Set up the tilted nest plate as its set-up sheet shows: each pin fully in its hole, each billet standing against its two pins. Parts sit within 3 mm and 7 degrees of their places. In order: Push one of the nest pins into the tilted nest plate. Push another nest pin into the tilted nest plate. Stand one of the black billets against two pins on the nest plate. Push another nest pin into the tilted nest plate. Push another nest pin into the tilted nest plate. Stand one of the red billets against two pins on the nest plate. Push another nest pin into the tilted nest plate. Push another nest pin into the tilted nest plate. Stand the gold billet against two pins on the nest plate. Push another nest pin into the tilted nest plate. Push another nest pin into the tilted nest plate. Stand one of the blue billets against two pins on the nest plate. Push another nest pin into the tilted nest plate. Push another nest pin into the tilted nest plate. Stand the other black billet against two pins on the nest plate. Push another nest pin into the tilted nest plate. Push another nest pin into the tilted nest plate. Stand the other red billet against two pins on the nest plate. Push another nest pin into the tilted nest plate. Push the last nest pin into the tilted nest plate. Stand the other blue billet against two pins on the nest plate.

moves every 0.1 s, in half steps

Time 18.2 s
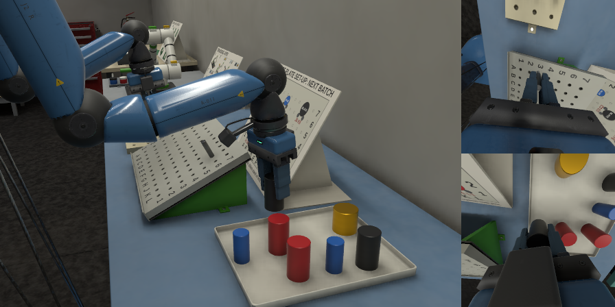C521 R520596444508600505552500415039e438547419 L444583546513599504595486528011e368548508

L548480409504500484500
L549480411504500482500
L550482409504500482500
L552482411503500483500
L552482411504502484500
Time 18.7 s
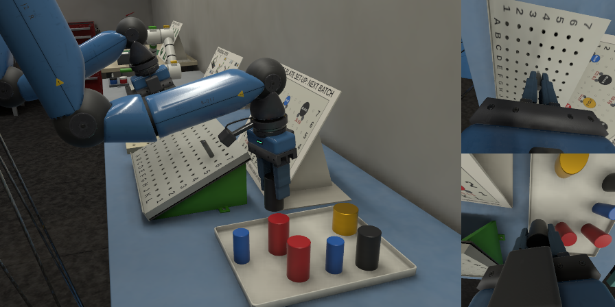C521 R520596444508600505552500415039e438547419 L457578521528595509592470527011e366549502

L552482411504502484500
L553482412503500486500
L553484412501500487500
L552490416500500492500
L550500426500500494500
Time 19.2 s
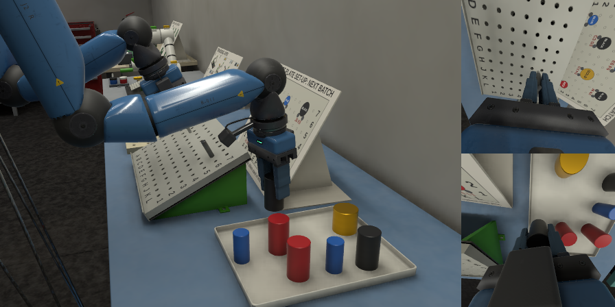C521 R520596444508600505552500415039e438547419 L472574497539591511588459526011e374547497

L542508446
L527516473
L513516493
hold
L499500501
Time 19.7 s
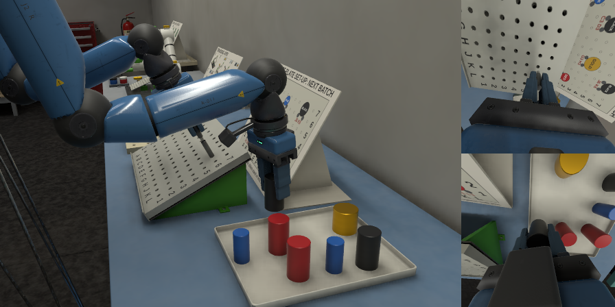C521 R520596444508600505552500415039e438547419 L479577489541591511587458526011e379546495

hold
hold
L507516501
L513530504
L513530504
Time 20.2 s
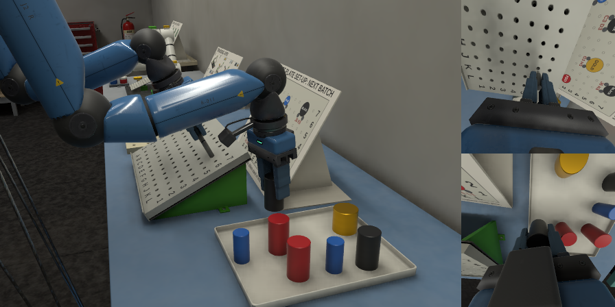C521 R520596444508600505552500415039e438547419 L480581489540591511587458526011e379545495

L510524504
L509520503
L507516501
L507516501501500499500
L507516501
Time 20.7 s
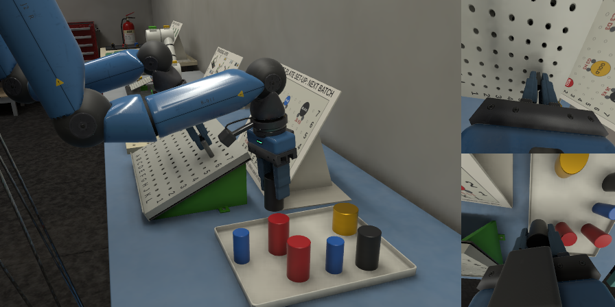C521 R520596444508600505552500415039e438547419 L483587490541591511587458526011e380545495

L504510501
hold
hold
hold
L501500501
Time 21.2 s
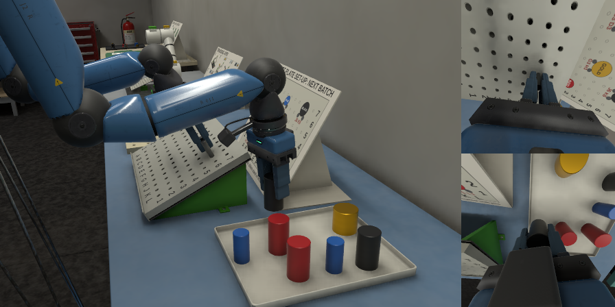C521 R520596444508600505552500415039e438547419 L483587490541591512587457525011e381545495

hold
hold
hold
L500500500
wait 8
L500500500500500500516
hold
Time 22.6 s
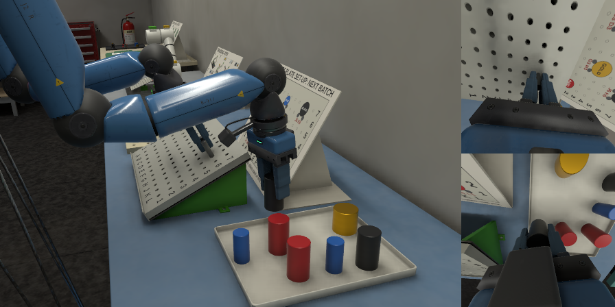C521 R520596444508600505552500415039e438547419 L483587490541591512587458525011e381545495

hold
hold
hold
hold
R496494501 L496492499
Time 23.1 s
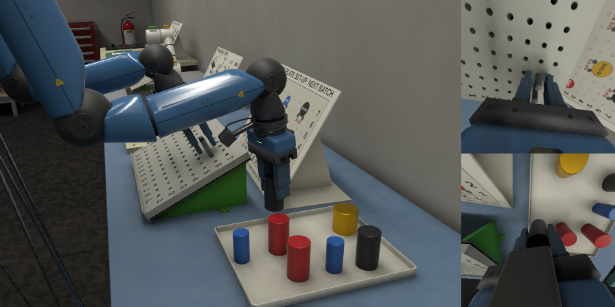C521 R520596444508600505552500415039e438547419 L483588490541591512587458525027e381545495

R490486507 L490482499
R482474516501502499500 L482470507
R469460526501504496500 L469458520
R458446534503506491500 L459464544497500503500
R451436541507508487500 L457484572496500504500
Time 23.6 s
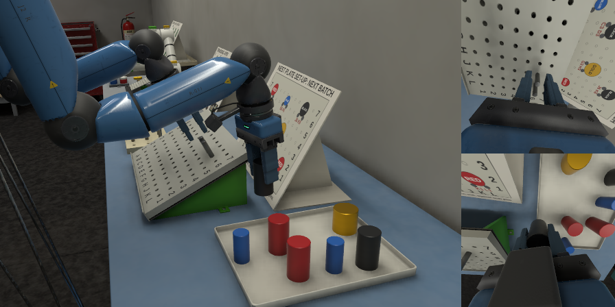C521 R513588450512599506550499413039e433548419 L477580495540591511587458526027e376546497

R449434546508510483500 L457504589494502506500
R451436550508512480500 L460514595490502507500
R449440554510514479500 L462518595489502509500
R448446558511516477500 L464520594489502511500
R449458565511514477500 L462520592487502513500
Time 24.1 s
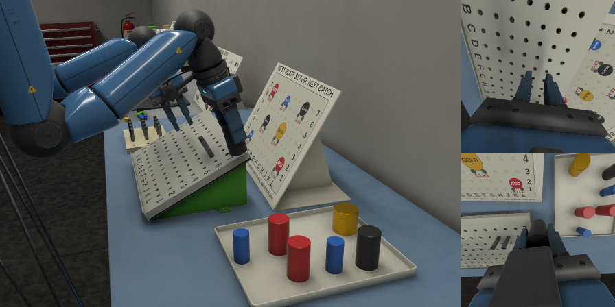C521 R499571464533594511538498407039e420550416 L466583521533594501591468527027e371548504

R451474572510514479500 L462518592486502511500
R452492577508512483500 L460518592486502511500
R454510581508508486500 L460516592486502514500
R464526571506506489500 L460516592486502514500
R482542547 L461516594486502511500
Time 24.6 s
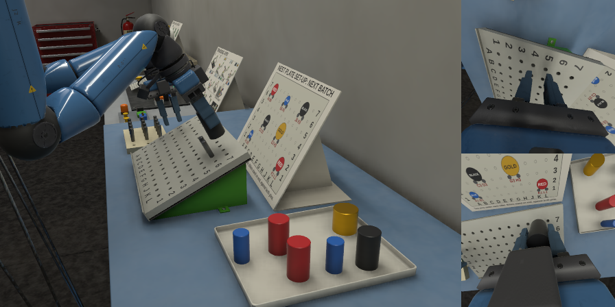C521 R487571485549586513528499404039e417550416 L455588546522597487594483529027e375546514

R497548523 L460516592486502511500
R501540507 L460514592487502513500
R501528501 L460514592489502511500
R500518497 L460514592492500509500
R499508499501500499500 L458520591493500507500
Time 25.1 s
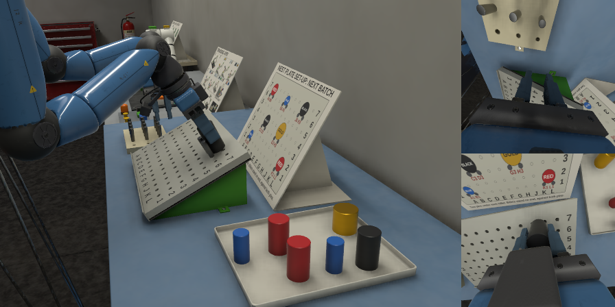C521 R487580488549586514528499404039e416550415 L445593572512596475596496528027e381539530

R496504499 L459530589496500507500
L468544572497502506500
L483560543
L493562518
L497546506
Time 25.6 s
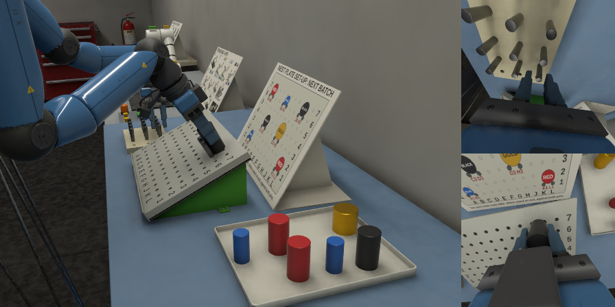C521 R487581488550585514527500404039e416550414 L438606588508595471596500527027e386530544

L500526500
L501510499
L500502500
hold
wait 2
R500498500500500500500
